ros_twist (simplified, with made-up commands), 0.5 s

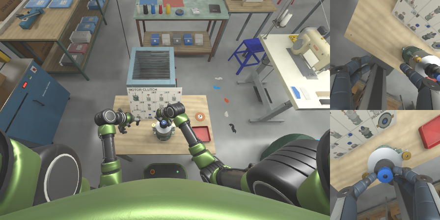R 429 9 990, -1 -1 -100, -39 -92 1, 36, tips 0 -27 145, 12 25 146, -12 26 147. L 376 212 1039, 0 0 -100, 50 -87 0, 66, tips 0 42 145, 12 -41 147, -12 -41 147. Base. Head 0 63. Camera 95 0 1824, 45 0 -89, 0 -100 0

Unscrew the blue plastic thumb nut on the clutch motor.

right_twist: {linear: {x: 0.001, y: 0.000, z: -0.003}, angular: {x: 0.00, y: -0.01, z: -0.39}}
right_gripper: {position: 0.011}
right_thumb: {thumb_x: 0.000, thumb_y: 0.019, thumb_z: 0.000}
right_index: {index_x: 0.000, index_y: -0.019, index_z: 0.002}
right_middle: {middle_x: 0.000, middle_y: -0.011, middle_z: 0.001}
left_twist: {linear: {x: 0.000, y: 0.000, z: 0.000}, angular: {x: 0.00, y: 0.00, z: 0.00}}
left_gripper: {position: 0.066}
left_thumb: {thumb_x: 0.000, thumb_y: 0.000, thumb_z: 0.000}
left_index: {index_x: 0.000, index_y: 0.000, index_z: 0.000}
left_middle: {middle_x: 0.000, middle_y: 0.000, middle_z: 0.000}
cmd_vel: {linear: {x: 0.000, y: 0.000}, angular: {z: 0.000}}
head: {pan: 0.00, tilt: 0.00}
